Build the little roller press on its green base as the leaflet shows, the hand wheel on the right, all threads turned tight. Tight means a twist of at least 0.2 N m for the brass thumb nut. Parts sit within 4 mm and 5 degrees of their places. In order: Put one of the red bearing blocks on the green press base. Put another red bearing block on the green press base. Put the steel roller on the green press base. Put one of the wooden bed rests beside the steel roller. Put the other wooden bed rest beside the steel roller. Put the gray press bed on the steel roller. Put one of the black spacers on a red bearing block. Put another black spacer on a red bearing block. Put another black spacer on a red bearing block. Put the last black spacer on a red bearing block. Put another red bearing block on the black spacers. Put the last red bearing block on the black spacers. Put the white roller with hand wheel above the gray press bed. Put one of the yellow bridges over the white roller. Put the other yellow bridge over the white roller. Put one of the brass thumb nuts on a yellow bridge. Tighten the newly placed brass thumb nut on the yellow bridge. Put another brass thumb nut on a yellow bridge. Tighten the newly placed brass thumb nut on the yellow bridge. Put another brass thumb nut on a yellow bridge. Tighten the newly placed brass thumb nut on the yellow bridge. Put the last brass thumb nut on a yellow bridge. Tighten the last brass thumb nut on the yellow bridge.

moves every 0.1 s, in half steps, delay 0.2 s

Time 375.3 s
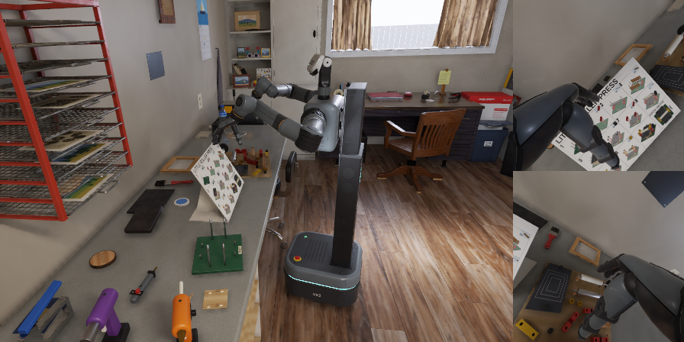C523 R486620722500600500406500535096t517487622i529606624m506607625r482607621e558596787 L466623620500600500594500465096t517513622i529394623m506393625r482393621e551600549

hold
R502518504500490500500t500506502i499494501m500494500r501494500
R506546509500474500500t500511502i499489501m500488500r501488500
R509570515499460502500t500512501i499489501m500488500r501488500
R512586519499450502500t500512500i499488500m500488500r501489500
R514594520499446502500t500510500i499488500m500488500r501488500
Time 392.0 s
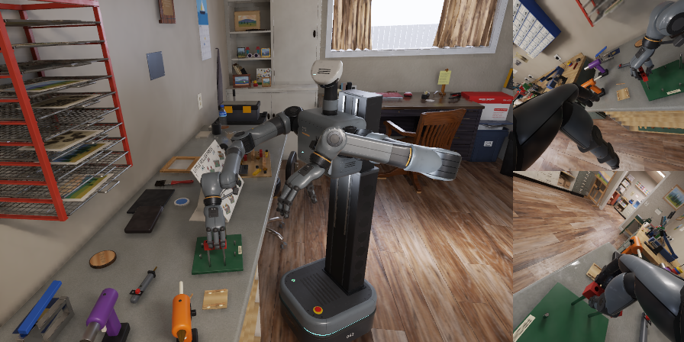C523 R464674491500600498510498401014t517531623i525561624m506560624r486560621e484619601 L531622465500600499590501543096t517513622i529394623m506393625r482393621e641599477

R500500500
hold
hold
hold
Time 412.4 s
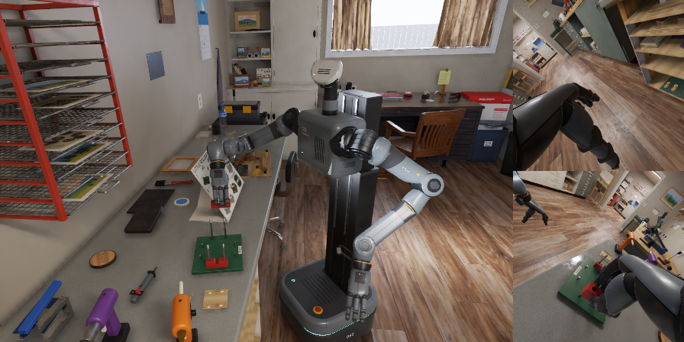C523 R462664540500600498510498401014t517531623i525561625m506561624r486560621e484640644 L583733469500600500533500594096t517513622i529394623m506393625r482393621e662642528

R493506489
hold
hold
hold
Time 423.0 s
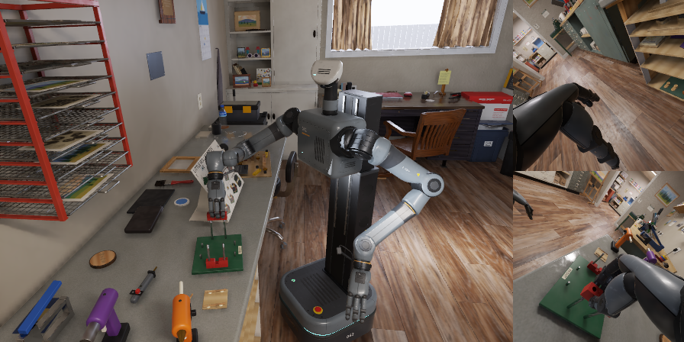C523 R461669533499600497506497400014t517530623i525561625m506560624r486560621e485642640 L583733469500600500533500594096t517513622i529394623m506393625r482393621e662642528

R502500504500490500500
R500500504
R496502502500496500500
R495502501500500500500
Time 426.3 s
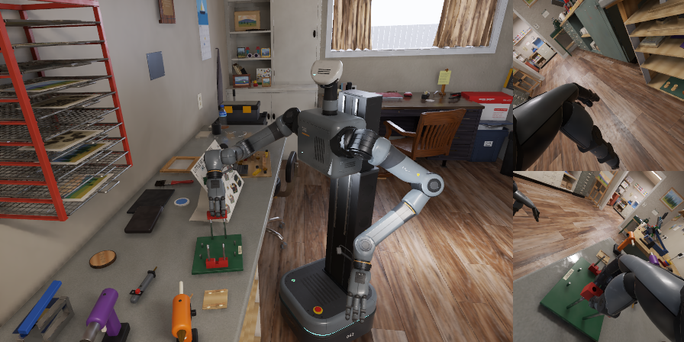C523 R461668532498600497511498401014t517530623i525561625m506560624r486560621e484640639 L583733469500600500533500594096t517513622i529394623m506393625r482393621e662642528

R500506500
R500504500
R500504500
R502506501
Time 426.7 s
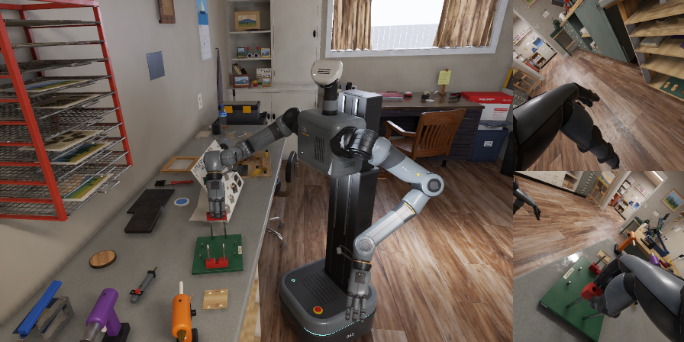C523 R460669532498600497512498401014t517530623i525561625m506560624r486560621e484641639 L583733469500600500533500594096t517513622i529394623m506393625r482393621e662642528

R502510501
R500500500
hold
hold
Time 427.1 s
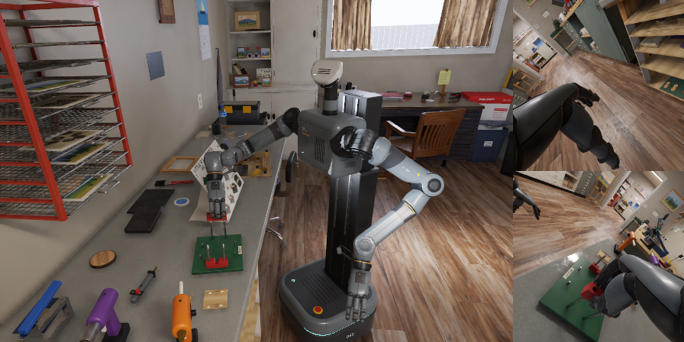C523 R460669532498600497512497401014t517530623i525561625m506560624r486560621e484641639 L583733469500600500533500594096t517513622i529394623m506393625r482393621e662642528

hold
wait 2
Rt504530488m500487493r500498500
R502500501
R502500501501500498500
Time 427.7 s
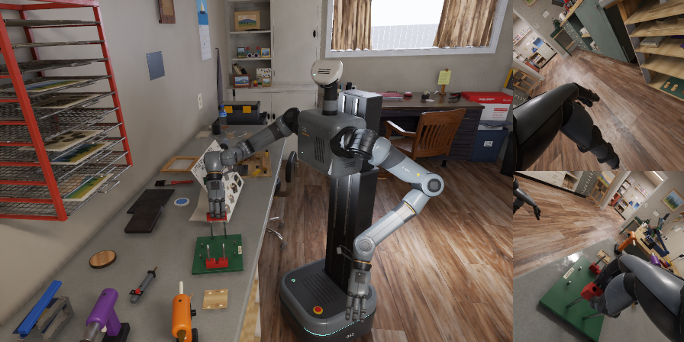C523 R460669532498600497512498401014t517530623i525561625m506560624r486560621e484641639 L583733469500600500533500594096t517513622i529394623m506393625r482393621e662642528

R503500499501496498500
R503502499500492500500m500488494r500497499
R504502500498498499500
R502500504498504499500
R500502504500510500500
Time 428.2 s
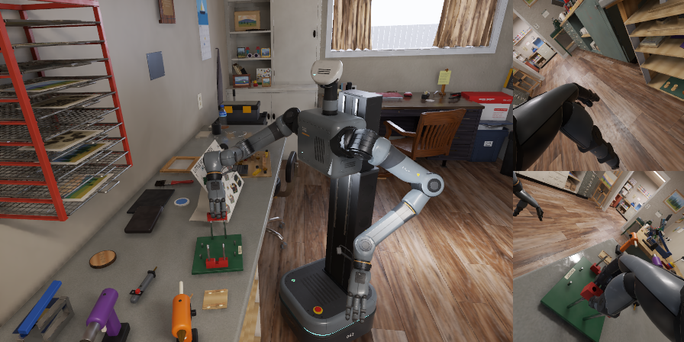C523 R461669532498600497515498401014t517530623i525561625m506560624r486560621e484641639 L583733469500600500533500594096t517513622i529394623m506393625r482393621e662642528

R498502503500514500500
R496500502500512500500
R496502500500510500500
R498502496
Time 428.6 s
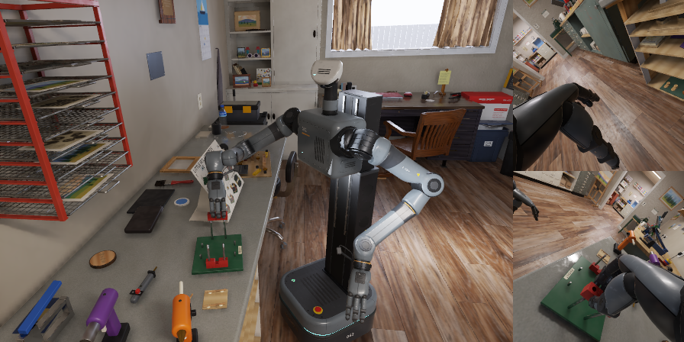C523 R461669533499600497507497400014t517530623i525561625m506560624r486560621e485642641 L583733469500600500533500594096t517513622i529394623m506393625r482393621e662642528

R500502496500500500500
R502502497500494500500
R504502498500488500500
R504502500500488500500
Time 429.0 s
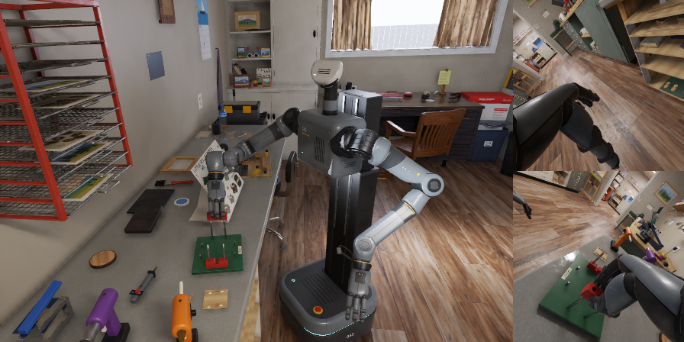C523 R461669532499600497504497400014t517530623i525561625m506560624r486560621e485642640 L583733469500600500533500594096t517513622i529394623m506393625r482393621e662642528

R502500504500488500500
R500500504500492500500
R496502502500496500500
R495502501500500500500
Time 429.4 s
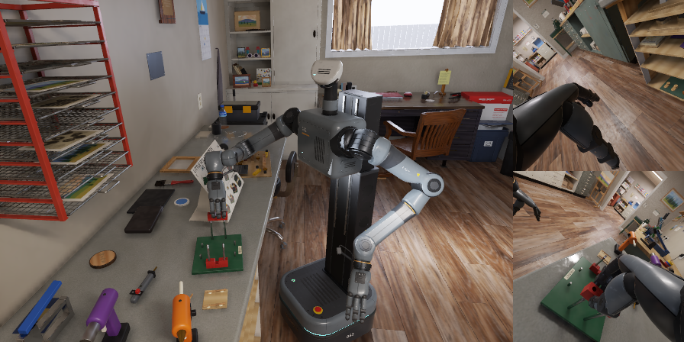C523 R461669533499600497513497401014t517530623i525561625m506560624r486560621e484641640 L583733469500600500533500594096t517513622i529394623m506393625r482393621e662642528

R496500500500506500500
R497500498500510500500
R500500496500510500500
R502502497500508500500
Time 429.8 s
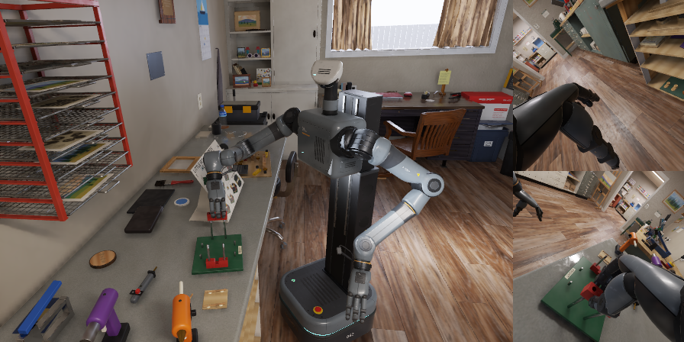C523 R461669533499600497511497401014t517530623i525561625m506560624r486560621e484641640 L583733469500600500533500594096t517513622i529394623m506393625r482393621e662642528

R504502498500506500500
R504500500
R503502502
R500502504500496500500
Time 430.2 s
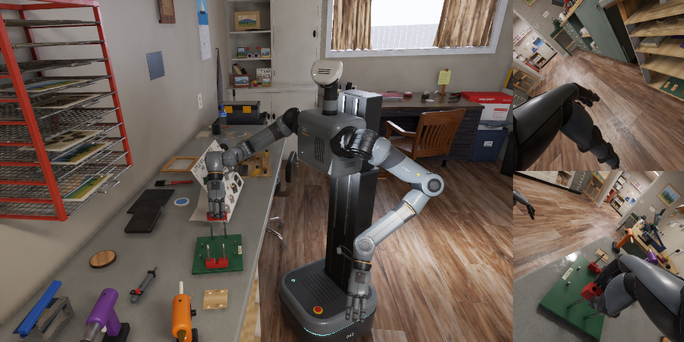C523 R461669532499600498505498400014t517530623i525561625m506560624r486560621e485642640 L583733469500600500533500594096t517513622i529394623m506393625r482393621e662642528

R498502503500492500500
R496502502500492500500
R496502500500494500500
R497500498500496500500
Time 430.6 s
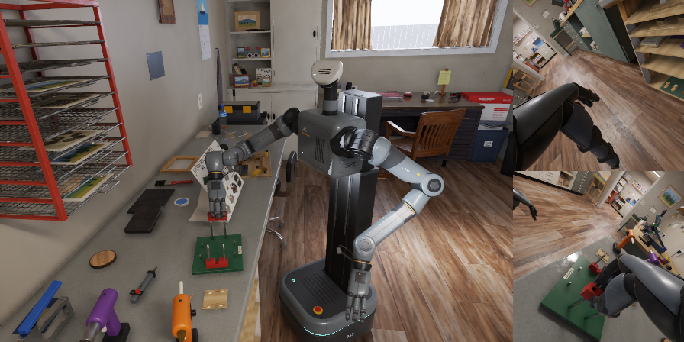C523 R461669533499600497509497400014t518530623i525561625m506560624r486560621e485641640 L583733469500600500533500594096t517513622i529394623m506393625r482393621e662642528

hold
hold
R500500500500504500500
R502500501500506500500
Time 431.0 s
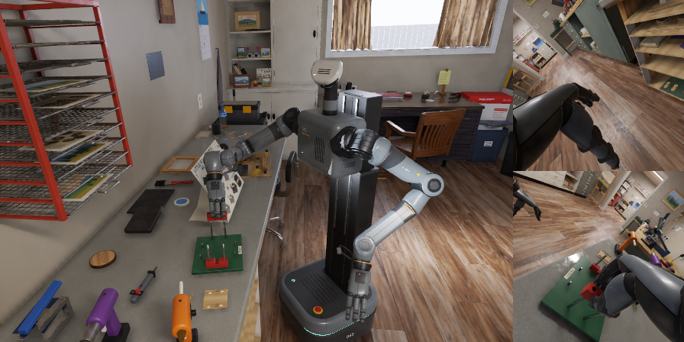C523 R461669533499600497512498401014t518530623i525561625m506560624r486559621e484641639 L583733469500600500533500594096t517513622i529394623m506393625r482393621e662642528

Rt502530488
hold
hold
R500492500
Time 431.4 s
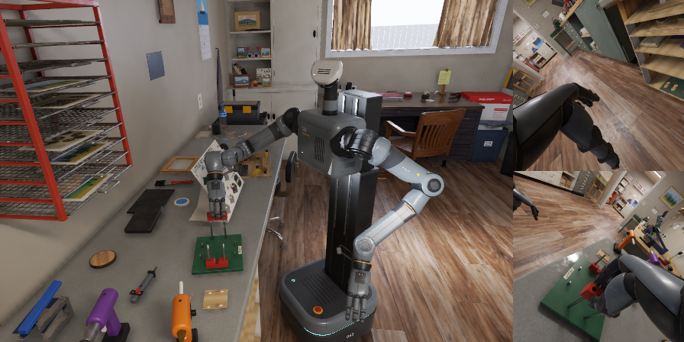C523 R461669533499600498509498400014t517530623i525561625m506560624r486560621e485641640 L583733469500600500533500594096t517513622i529394623m506393625r482393621e662642528

R500486500
hold
hold
R500498500
hold
